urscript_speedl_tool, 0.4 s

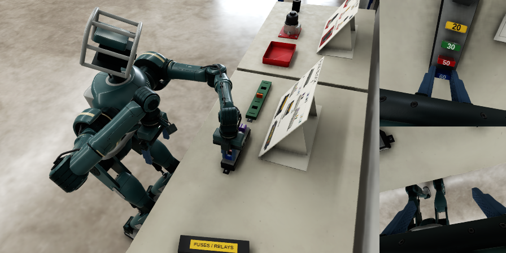R -173 768 716, 0 100 0, -42 0 -91, 110. L 75 947 817, 1 100 0, 91 -1 -41, 28. Base. Camera 1012, -6 69 72, 100 8 0

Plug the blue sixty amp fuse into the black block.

speedl(in_tool([0.000, 0.000, 0.000, 0.00, 0.00, 0.00]), a=5) # right
rq_move(0) # right
speedl(in_tool([0.000, 0.000, -0.010, 0.00, 0.00, 0.00]), a=5) # left
rq_move(155) # left
set_base([0.000, 0.000, 0.000])
